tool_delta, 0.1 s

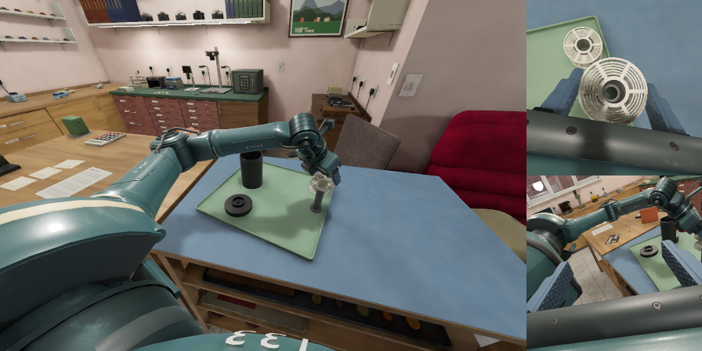R 235 132 56, -79 7 61, 62 8 78, 110. L 192 310 442, 50 79 36, 56 2 -83, 74. Base. Camera 1324, 0 58 81, 100 0 0

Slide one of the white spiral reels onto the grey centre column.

R500500500 L489500514500500500497 B500500500
